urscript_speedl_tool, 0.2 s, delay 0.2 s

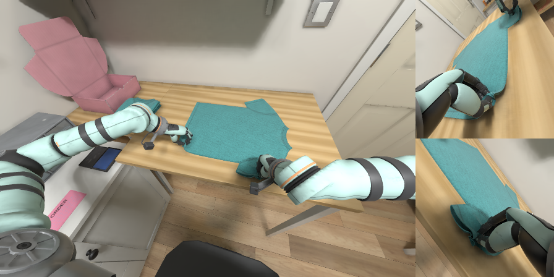R 153 429 208, 0 100 1, 5 -1 100, 0, tips 15 38 102, 19 48 105, 4 43 103. L -118 431 346, 6 100 3, -92 7 -38, 0, tips 14 -38 99, 17 -49 102, 3 -52 102. Base. Camera 442, -4 76 65, 100 5 0

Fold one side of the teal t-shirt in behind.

speedl(in_tool([0.000, 0.000, 0.000, 0.00, 0.00, 0.00]), a=5) # right
rq_move(255) # right
set_thumb([0.000, 0.000, 0.000]) # right
set_index([0.000, 0.000, 0.000]) # right
set_middle([0.000, 0.000, 0.000]) # right
speedl(in_tool([0.000, -0.008, 0.008, 0.00, 0.00, 0.00]), a=5) # left
rq_move(255) # left
set_thumb([-0.003, 0.014, 0.008]) # left
set_index([0.003, -0.007, 0.003]) # left
set_middle([0.000, 0.002, 0.005]) # left
set_base([0.000, 0.000, 0.00])
